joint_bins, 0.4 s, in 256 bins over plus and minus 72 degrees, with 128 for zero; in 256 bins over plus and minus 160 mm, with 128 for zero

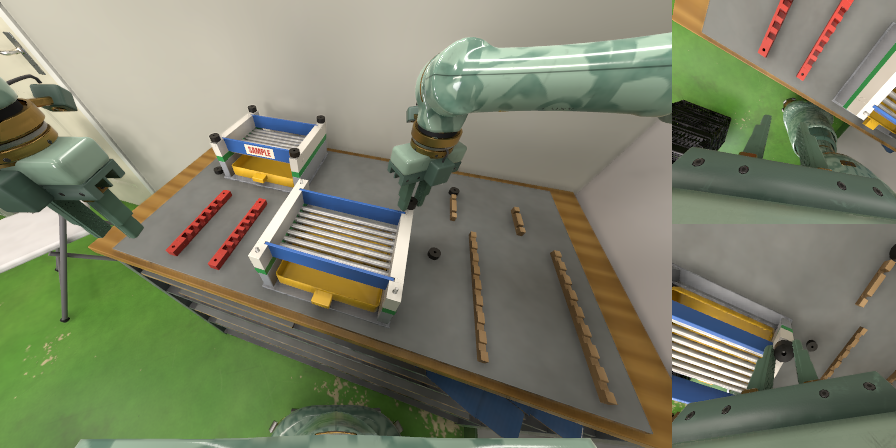R joints 123 34 -109 103 134 -96 73, 501 -149 145, 1 0 -100, 35 -94 1, 25. L joints 139 71 -105 129 153 -121 99, 374 300 220, 1 0 -100, -2 -100 0, 36. Torso joints 246. Base. Head 0 50. Camera 182 0 456, 64 0 -77, 0 -100 0

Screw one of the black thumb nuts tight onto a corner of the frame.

139 125 113 128 131 142 193 44 128 128 128 128 128 128 128 83 128 128 128 128 128 128
